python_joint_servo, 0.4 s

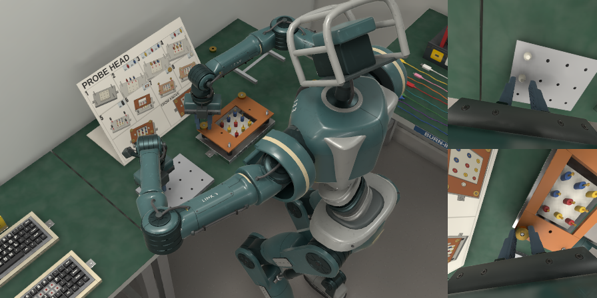R joints 90 -2 -94 78 -89 86 -50, 428 96 74, 0 0 -100, -76 -65 0, 25. L joints 111 80 -122 120 -92 79 -141, 361 360 53, 0 0 -100, 0 -100 0, 28. Torso joints 331. Base. Camera -385 871 1357, 43 -45 -78, -74 -68 -1
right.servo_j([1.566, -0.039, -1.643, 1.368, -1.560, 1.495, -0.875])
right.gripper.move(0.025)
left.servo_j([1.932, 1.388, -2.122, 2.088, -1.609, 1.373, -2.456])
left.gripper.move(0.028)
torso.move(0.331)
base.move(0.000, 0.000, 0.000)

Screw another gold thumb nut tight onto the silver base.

right.servo_j([1.580, -0.043, -1.658, 1.364, -1.534, 1.484, 0.032])
right.gripper.move(0.000)
left.servo_j([1.927, 1.390, -2.114, 2.088, -1.609, 1.376, -2.456])
